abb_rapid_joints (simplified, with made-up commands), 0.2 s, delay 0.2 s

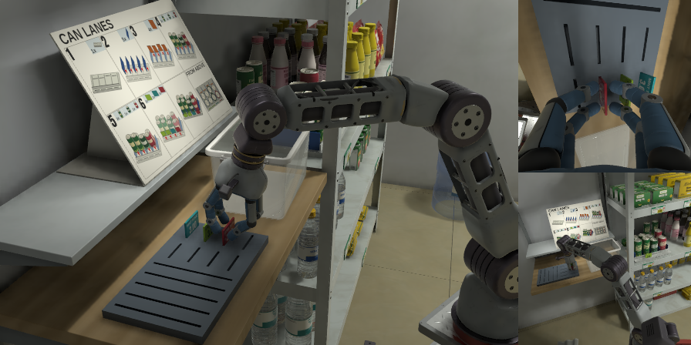R joints 26 21 68 -10 78 37, 836 -312 46, 12 -24 -96, 45 -85 27, 14, tips 18 -15 147, 18 15 147, -18 14 146, -18 -15 146. Torso joints 65. Base. Camera 1387 407 600, -59 -68 -44, -75 66 -1
MoveAbsJ [26.3,21.3,68.4,-9.6,77.7,36.6], v10, fine, tool0;
g_MoveTo 13.6;
Set_thumb [18.4,-14.7,146.7];
Set_index [18.4,14.9,146.5];
Set_middle [-18.4,14.3,146.4];
Set_ring [-18.4,-15.0,146.4];
Set_torso [65.4];
Set_base [0.0,0.0,0.0];

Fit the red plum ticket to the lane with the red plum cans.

MoveAbsJ [26.4,21.2,68.7,-9.5,77.4,36.5], v10, fine, tool0;
g_MoveTo 3.7;
Set_thumb [18.4,-9.7,146.7];
Set_index [18.4,9.9,146.5];
Set_middle [-18.4,10.3,146.4];
Set_ring [-18.4,-10.0,146.4];
Set_base [-0.1,0.1,0.0];
